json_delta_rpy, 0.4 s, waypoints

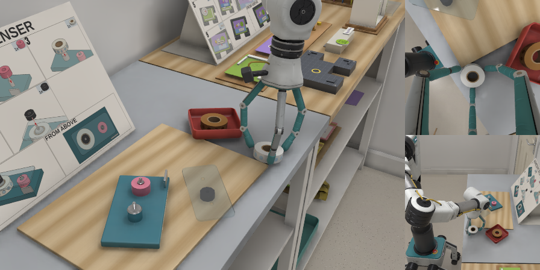R 417 -197 21, -1 13 -99, 55 -83 -12, 66, tips 0 -39 200, 35 20 199, -34 20 199. Camera 73 537 592, 47 -68 -56, -81 -58 2

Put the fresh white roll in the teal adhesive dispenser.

{"arm": {"position": {"x": -0.1, "y": 0.1, "z": -1.1}, "grip": 0.24, "thumb": {"thumb_x": 0.0, "thumb_y": 8.0, "thumb_z": 0.0}, "index": {"index_x": -5.4, "index_y": -3.2, "index_z": 0.0}, "middle": {"middle_x": 5.4, "middle_y": -3.2, "middle_z": 0.0}}}
